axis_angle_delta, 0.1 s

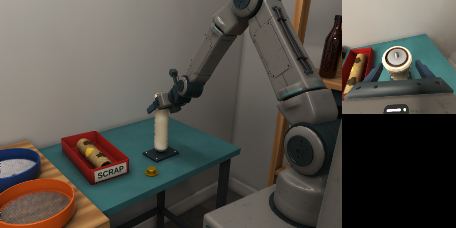R 704 0 197, 81 -1 -59, -1 -100 -1, 92. Camera -271 608 603, 78 -52 -35, -55 -84 3

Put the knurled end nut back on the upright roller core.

position: -2.4 0.0 0.7; gripper: 9.7
